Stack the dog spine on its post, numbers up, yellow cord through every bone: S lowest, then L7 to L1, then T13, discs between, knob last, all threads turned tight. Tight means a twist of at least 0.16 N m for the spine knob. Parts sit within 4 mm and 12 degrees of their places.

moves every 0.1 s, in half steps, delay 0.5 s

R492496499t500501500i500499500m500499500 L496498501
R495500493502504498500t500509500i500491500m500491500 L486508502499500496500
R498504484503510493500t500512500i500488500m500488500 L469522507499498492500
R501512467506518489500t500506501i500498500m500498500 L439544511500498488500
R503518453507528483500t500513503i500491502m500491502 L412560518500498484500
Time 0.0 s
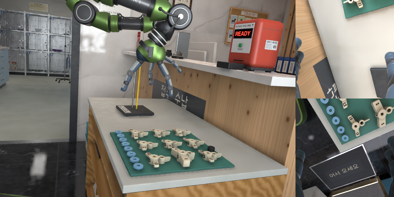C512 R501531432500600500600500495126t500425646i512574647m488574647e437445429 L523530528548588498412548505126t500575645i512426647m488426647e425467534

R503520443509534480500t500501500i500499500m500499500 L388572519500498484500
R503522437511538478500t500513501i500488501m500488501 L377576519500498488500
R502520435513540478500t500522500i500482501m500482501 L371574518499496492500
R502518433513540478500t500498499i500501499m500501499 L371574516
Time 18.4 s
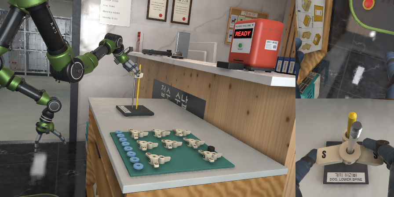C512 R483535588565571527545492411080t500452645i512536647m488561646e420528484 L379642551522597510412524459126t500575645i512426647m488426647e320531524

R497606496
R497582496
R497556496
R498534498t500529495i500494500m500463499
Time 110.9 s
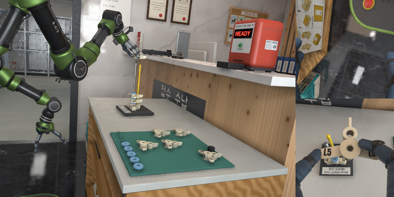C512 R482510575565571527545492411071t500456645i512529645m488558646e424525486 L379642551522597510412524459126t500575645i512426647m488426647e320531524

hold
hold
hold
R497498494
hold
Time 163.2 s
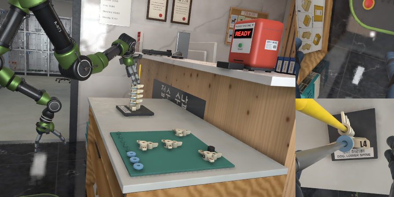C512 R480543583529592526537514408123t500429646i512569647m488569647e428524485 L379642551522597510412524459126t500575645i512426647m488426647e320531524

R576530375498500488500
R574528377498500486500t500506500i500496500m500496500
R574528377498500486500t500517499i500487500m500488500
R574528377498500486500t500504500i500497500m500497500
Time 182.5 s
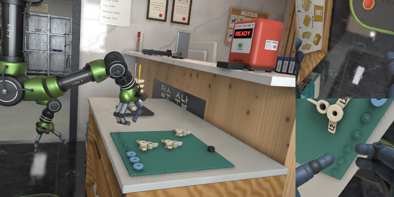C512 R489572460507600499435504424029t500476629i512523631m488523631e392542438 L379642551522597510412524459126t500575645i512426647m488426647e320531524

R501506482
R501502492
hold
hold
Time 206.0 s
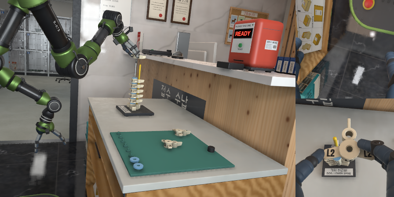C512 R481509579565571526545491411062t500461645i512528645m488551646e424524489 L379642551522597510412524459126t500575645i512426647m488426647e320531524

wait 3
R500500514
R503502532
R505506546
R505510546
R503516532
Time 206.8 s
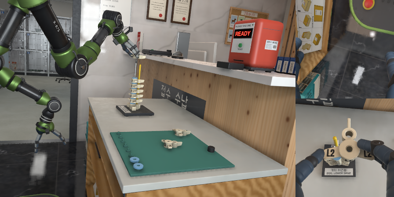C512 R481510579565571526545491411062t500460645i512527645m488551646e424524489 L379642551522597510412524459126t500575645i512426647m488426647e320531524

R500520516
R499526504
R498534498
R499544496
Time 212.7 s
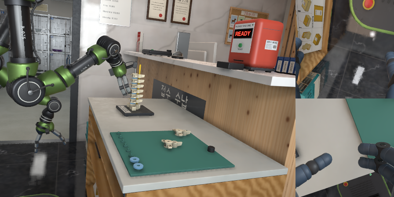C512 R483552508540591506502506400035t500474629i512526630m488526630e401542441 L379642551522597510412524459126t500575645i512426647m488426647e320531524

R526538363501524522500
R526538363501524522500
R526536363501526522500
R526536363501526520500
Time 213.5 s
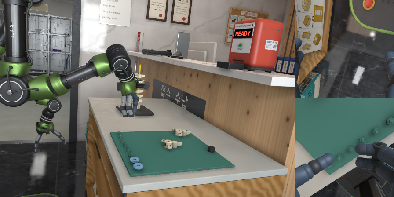C512 R491565464519598501473506404029t500476629i512523631m488523631e395542439 L379642551522597510412524459126t500575645i512426647m488426647e320531524

R525540369500514512500
R518536392497510509500
R514528417
R508518446
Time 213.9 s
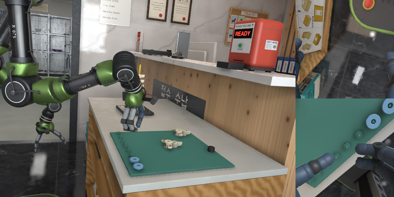C512 R494570444509600501461504408030t500476629i512523631m488523631e401542439 L379642551522597510412524459126t500575645i512426647m488426647e320531524

R505512467
hold
hold
hold
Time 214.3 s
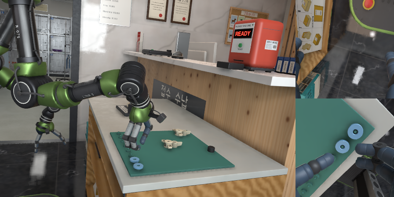C512 R499577422500600501452501412030t500476629i512523631m488523631e410541435 L379642551522597511412524459126t500575645i512426647m488426647e320531524

hold
hold
hold
hold
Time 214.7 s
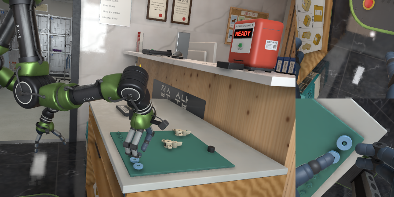C512 R500579416500600500451500413030t500476629i512523631m488523631e413541433 L379642551522597511412524459126t500575645i512426647m488426647e320531524

R499500504
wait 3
R498498500
hold
R498500500
R500516500
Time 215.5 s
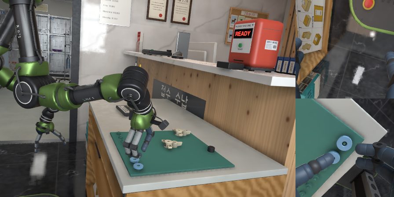C512 R500579416500600500451500413030t500476629i512523631m488523631e413541433 L379642551522597511412524459126t500575645i512426647m488426647e320531524

R500534498
R500546498
R500550500
R500542500
R498530500
R498516500
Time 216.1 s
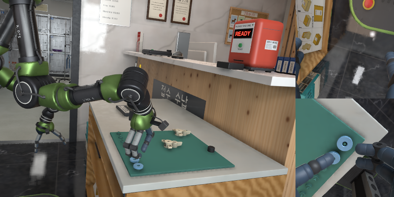C512 R500581416500600500451500413030t500476629i512523631m488523631e413541433 L379642551522597511412524459126t500575645i512426647m488426647e320531524

hold
hold
Rt500503500i500497500m500497500
Rt500505500i500495500m500495500
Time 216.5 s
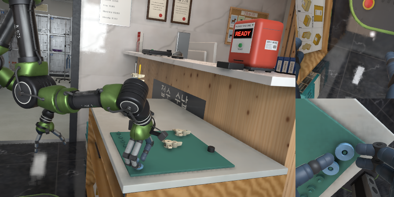C512 R500588416499600500451500413030t500476629i512523631m488523631e412541434 L379642551522597511412524459126t500575645i512426647m488426647e320531524

hold
Rt500505500i500495500m500495500
Rt500505500i500495500m500495500
Rt500499500i500495500m500499500
Rt500498500i500498500m500500499
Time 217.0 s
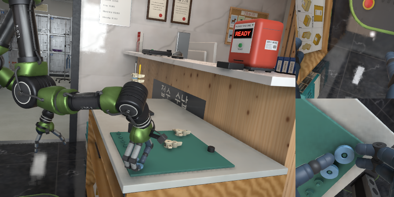C512 R500590416500600500451500413027t500477629i512522631m488522631e412541434 L379642551522597511412524459126t500575645i512426647m488426647e320531524

Rt500502499i500499499m500498499
Rm500498499
hold
Ri500499499
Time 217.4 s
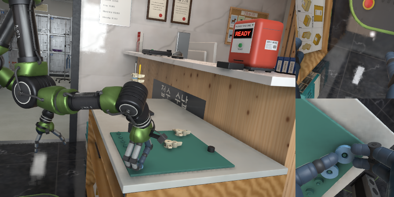C512 R500590416500600500451500413018t500482629i512516631m488518631e412541434 L379642551522597511412524459126t500575645i512426647m488426647e320531524

hold
hold
R500488500
R498470502
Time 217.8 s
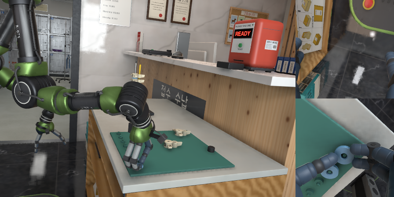C512 R500590416500600500451500413018t500482629i512516631m488517631e412541434 L379642551522597511412524459126t500575645i512426647m488426647e320531524

R499442508
R497420523500496498500
R494412555502492498500
R491416586502488498500t500503499m500497499
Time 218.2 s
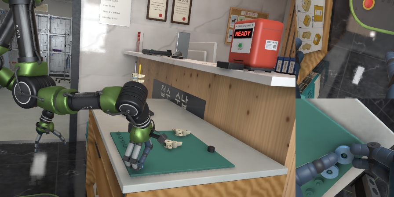C512 R500590416500600500451500413018t500482629i512516630m488517631e412541434 L379642551522597511412524459126t500575645i512426647m488426647e320531524

R487426613502484498500
R487434625500482498500t500504498i500498499
R486438632502480498500
R486442634502480500500
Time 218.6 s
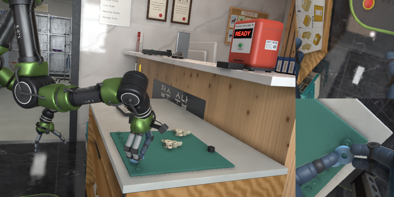C512 R500581418500600500452500412018t500482629i512516630m488517631e412541434 L379642551522597511412524459126t500575645i512426647m488426647e320531524

R486442634502480500500
R486442634502480498500
R486440634502480498500
R484440634504480497500
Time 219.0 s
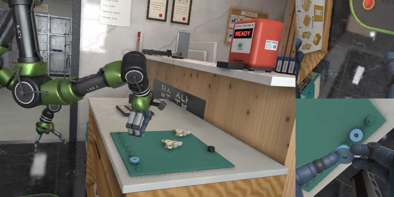C512 R498569436502600500460500408018t500482630i512516630m488517631e411541436 L379642551522597511412524459126t500575645i512426647m488426647e320531524

R486440634504480497500
R486442634504480497500
R486442634502480498500
R486440634502480498500
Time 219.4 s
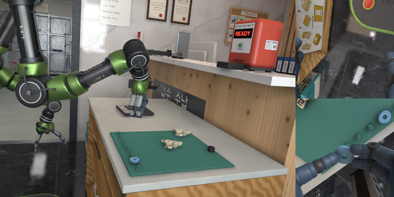C512 R496560457503600500470501405018t500482629i512516630m488517631e411541439 L379642551522597511412524459126t500575645i512426647m488426647e320531524

R486440634502480498500
R486440634502480498500
R486442634502482498500
R486442632504482497500
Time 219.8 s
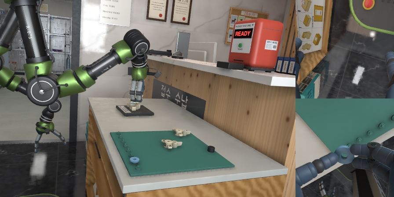C512 R494550478504600501481502402018t500482629i512516630m488517631e416540443 L379642551522597511412524459126t500575645i512426647m488426647e320531524

R484440632504480497500
R484440632504480497500
R486440634502480498500
R486440634502480498500i500499500m500496498
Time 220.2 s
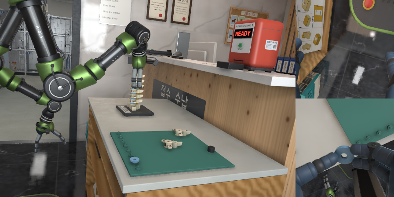C512 R492541500505600501492502400018t500482629i512516630m488517631e425538450 L379642551522597511412524459126t500575645i512426647m488426647e320531524

R486440632502480498500
R484440632502480498500
R484442632502480498500
R484446634504482497500
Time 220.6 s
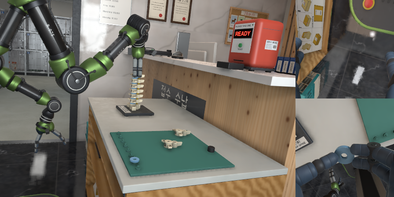C512 R490533519506600503502503400018t500482629i512516630m488517631e433533462 L379642551522597510412524459126t500575645i512426647m488426647e320531524

R484454636503482495500
R485460638503482495500
R485470640501482496500
R486476634502482498500
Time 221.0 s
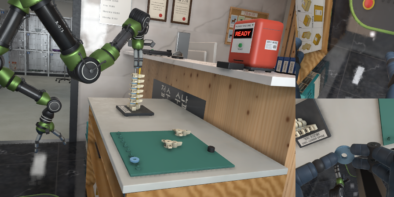C512 R488523543507600504514503401018t500482629i512516631m488517631e439525476 L379642551522597510412524459126t500575645i512426647m488426647e320531524

R487486613502486498500
R491490586504490497500
R494496555504494497500
R497496533
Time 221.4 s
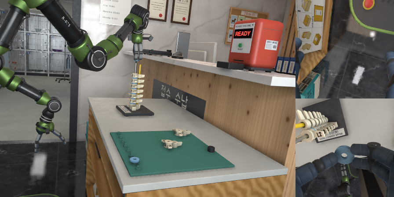C512 R486516562508600505523503403018t500482629i512516631m488517631e442514490 L379642551522597510412524459126t500575645i512426647m488426647e320531524

R498498514502498500500
hold
hold
hold
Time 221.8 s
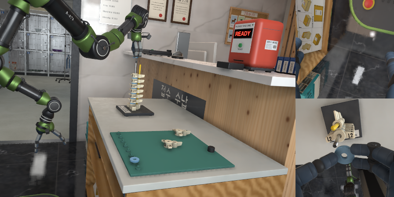C512 R484513583509599506531503405018t500482629i512516631m488517631e443503502 L379642551522597510412524459126t500575645i512426647m488426647e320531524

hold
hold
hold
R499498494
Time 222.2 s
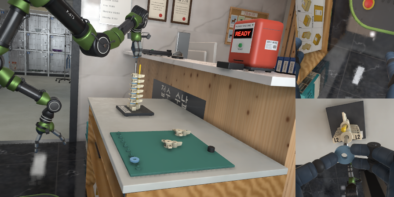C512 R484513587509599507532503405018t500482629i512516631m488517631e443501504 L379642551522597510412524459126t500575645i512426647m488426647e320531524

R499498492
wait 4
R504510499
R506518501
R506524501
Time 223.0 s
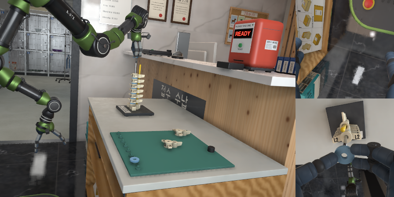C512 R484513586509599507532504405018t500482629i512516631m488517631e443501503 L379642551522597510412524459126t500575645i512426647m488426647e320531524

R504524499
R502530498
R500542498
R499562496
R497578496
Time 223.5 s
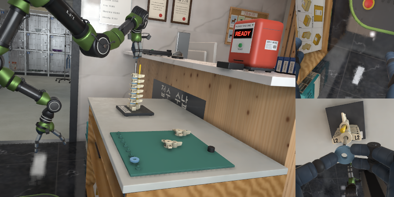C512 R484514586509599507532504405018t500482629i512516631m488517631e443501503 L379642551522597510412524459126t500575645i512426647m488426647e320531524

R497576496
R498562498
R500542498
R500526498t500503498i500499500m500497498
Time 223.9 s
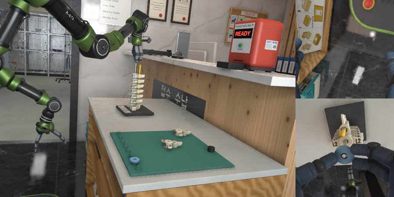C512 R485519587509599507532504405018t500482629i512516631m488517631e442503502 L379642551522597510412524459126t500575645i512426647m488426647e320531524

R499514496t500501499m500499499
Rt500499500i500501500m500501500
Rt500497500i500502500m500502500
Rt500496500i500504499m500504500
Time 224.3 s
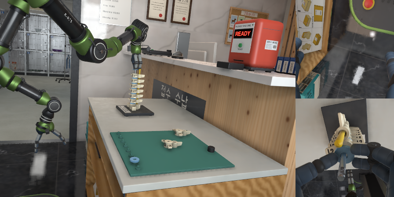C512 R485531586509599507532503405018t500482629i512516631m488517631e440507499 L379642551522597510412524459126t500575645i512426647m488426647e320531524

Rt500494500i500507500m500506500
hold
Rm500503500
R498496498i500502500
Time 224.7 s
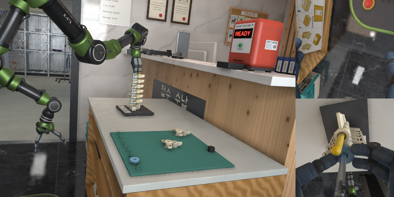C512 R485535586509599507532504405018t500482629i512516631m488517630e440508499 L379642551522597510412524459126t500575645i512426647m488426647e320531524

R498490498
R498482498
R500474498
R500472498
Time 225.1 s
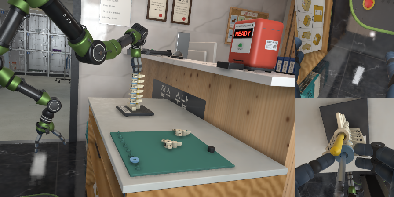C512 R485535586509599507532504405029t500476629i512522631m488522630e440509499 L379642551522597510412524459126t500575645i512426647m488426647e320531524

R500478498
hold
hold
hold
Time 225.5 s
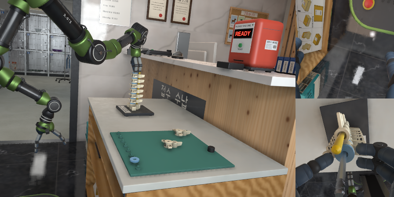C512 R485534586509599507532504405031t500475629i512524631m488524631e440508499 L379642551522597510412524459126t500575645i512426647m488426647e320531524

hold
Rt500498503i500502502m500502502
Rt500487511i500512510m500512510
Rt500469517i500531517m500531517
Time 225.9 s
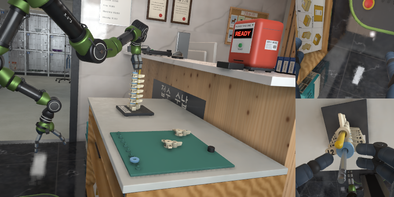C512 R485531587509599507532504405031t500475629i512524631m488524631e440507500 L379642551522597510412524459126t500575645i512426647m488426647e320531524

Rt500458514i500539515m500539515
Rt500463506i500534507m500535507
hold
Rt500490498i500512498m500512498
hold
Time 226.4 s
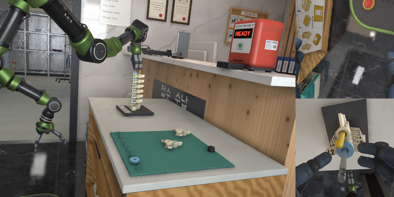C512 R485530587509599507532504405037t500472633i512526634m488526633e441507500 L379642551522597510412524459126t500575645i512426647m488426647e320531524

Rt500498500m500504499
R487494492
R465488483
R438482467500500498500t500510500i500492500m500491500
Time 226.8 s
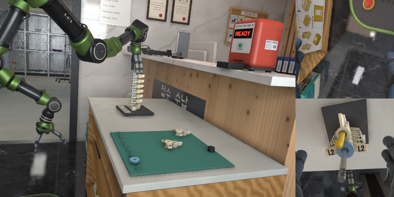C512 R485530587509599507532504405124t500427646i512568648m488569648e441507500 L379642551522597510412524459126t500575645i512426647m488426647e320531524

R413478447501498496500t500512500i500488500m500487500
R428492424500498490500t500511500i500489500m500488500
R473516405502498484500t500510499i500490499m500489499
R528542395503498477500t500511500i500489500m500489500
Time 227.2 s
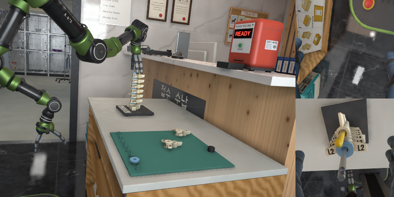C512 R484530586509599507532504405126t500424645i512573647m488574646e440507500 L379642551522597510412524459126t500575645i512426647m488426647e320531524

R567558393504496475500t500511500i500489500m500490500
R583564394504496473500t500505500i500495500m500494500
R587564396504496473500t500504500i500496500
R588564398504496473500t500506500i500495500m500495500
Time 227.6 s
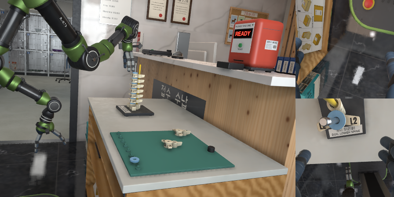C512 R474528580511599508533504406110t500435646i512563647m488562647e434515495 L379642551522597510412524458126t500575645i512426647m488426647e320531524

R588566398506496473500t500502500i500498500m500499500
R590566397506496471500t500507500i500495500m500494500
R590566397506498471500t500499500i500501500m500501500
R590566397506498471500
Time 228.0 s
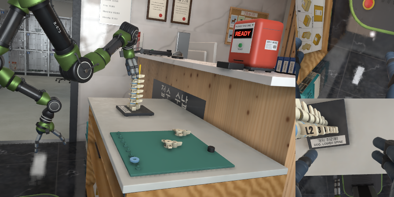C512 R483537562525596511535501406087t500447646i512552647m488551647e430526482 L379642551522597510412524459126t500575645i512426647m488426647e320531524

R590566399504498471500m500503500
R588566400504496471500
R588566400504496471500
R588566398506496473500
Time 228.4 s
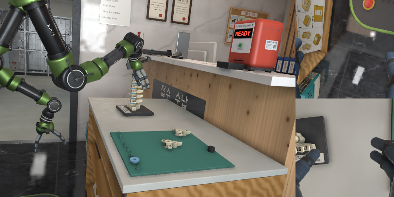C512 R498547546539591514538499407078t500452646i512548647m488547646e428533468 L379642551522597510412524459126t500575645i512426647m488426647e320531524

R590566397506498473500
R590564397504498475500
R590562397503498479500
R581554407502498484500
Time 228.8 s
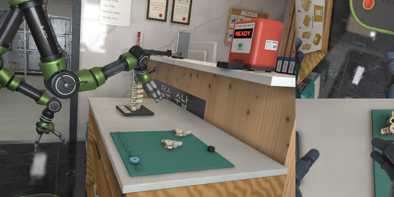C512 R512557532551584517538496408082t500450646i512549647m488549647e424537458 L379642551522597510412524459126t500575645i512426647m488426647e320531524

R567542423
R548530444
R531518465
R517510479
